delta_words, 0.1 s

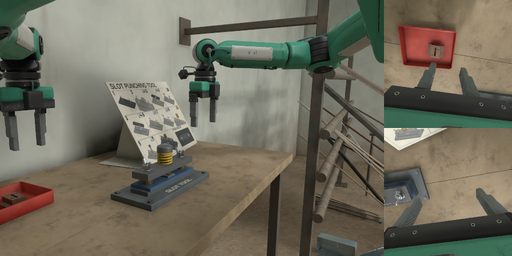R 39 126 898, 0 100 0, 51 0 86, 110. L -359 138 623, -1 100 0, 52 0 85, 48. Base. Camera 274, 0 16 99, 100 -1 0

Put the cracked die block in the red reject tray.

R right 0 L right 3 up 7 away 5 tipaway 0 B500500500
